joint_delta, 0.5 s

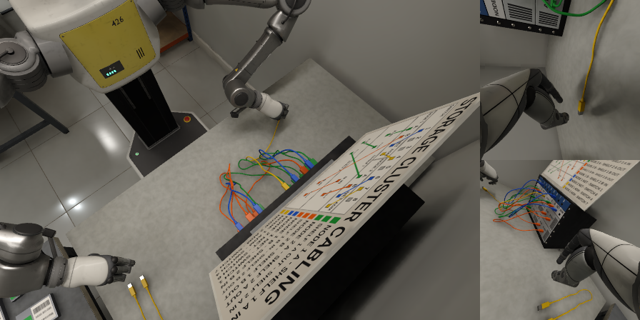R joints 70 89 -82 111 121 -23 -30, 621 -347 192, 13 21 -97, 66 71 25, 8, tips 16 34 134, 17 68 135, 7 47 80, -11 43 71. L joints 67 66 -112 132 23 -106 94, 488 393 70, -15 69 -70, -98 -21 0, 14, tips 15 -29 134, 16 -72 136, 7 -47 80, -11 -44 71. Torso joints 694. Base. Camera 829 -98 941, -29 24 -93, 65 76 -1

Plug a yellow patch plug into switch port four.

R500500500500500501500501t500500500i500501500m500501500r500500499 L467454561414625466578501t500501500i500499500m500500500r500500500
